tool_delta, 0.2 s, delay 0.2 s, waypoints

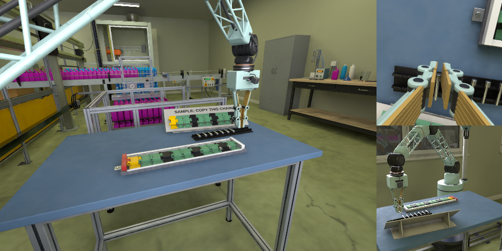R 242 255 812, 0 100 1, -95 1 -32, 9. Camera 324, -1 31 95, 100 3 0

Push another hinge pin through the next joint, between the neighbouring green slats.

R574578498500500501491
